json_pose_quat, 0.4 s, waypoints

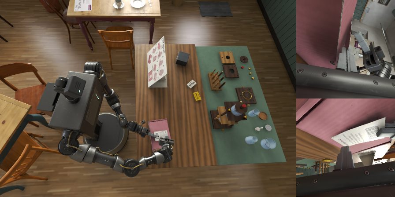R 662 -56 902, 3 64 -77, -100 5 0, 0. L 573 -66 876, 97 -23 -13, 13 2 99, 0. Base. Camera 490 -303 2249, -1 38 -92, 99 14 4
{"right": {"position": [0.662, -0.056, 0.902], "rotation": [0.248, -0.649, 0.679, 0.235], "gripper": 0.000}, "left": {"position": [0.573, -0.066, 0.876], "rotation": [0.529, 0.576, 0.481, 0.397], "gripper": 0.000}, "base": [0.000, 0.000, 0.000]}

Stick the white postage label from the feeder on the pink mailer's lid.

{"right": {"position": [0.660, -0.055, 0.887]}, "left": {"position": [0.571, -0.072, 0.877]}}
